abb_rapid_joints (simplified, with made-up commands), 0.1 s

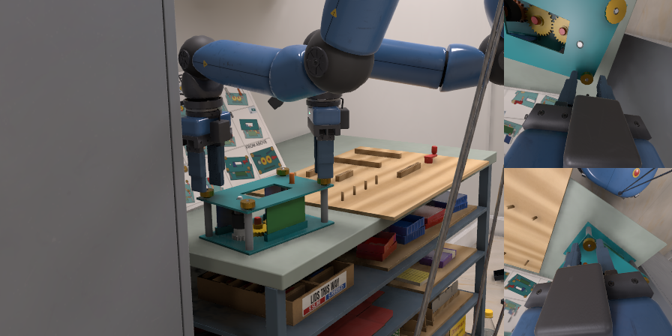R joints -22 -6 106 0 -100 169, 379 -94 109, 0 0 -100, -55 83 0, 32. L joints -18 19 75 0 -94 -168, 530 73 109, 0 0 -100, 10 99 0, 39. Torso joints 833. Base. Camera -204 1116 451, 51 -83 -24, -86 -51 -4
T_ROB_R: MoveAbsJ [-22.3,-5.5,105.8,0.0,-99.9,168.7], v10, fine, tool0;
T_ROB_R: g_MoveTo 31.5;
T_ROB_L: MoveAbsJ [-17.5,18.9,75.4,0.2,-94.5,-168.4], v10, fine, tool0;
T_ROB_L: g_MoveTo 38.8;
Set_torso [832.8];
Set_base [0.0,0.0,0.0];

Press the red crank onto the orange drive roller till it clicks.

T_ROB_R: MoveAbsJ [-18.7,-6.6,112.4,0.1,-105.5,162.9], v300, fine, tool0;
T_ROB_L: MoveAbsJ [-18.3,14.0,85.1,0.2,-99.2,-161.6], v400, fine, tool0;
Set_base [-0.1,0.1,0.0];
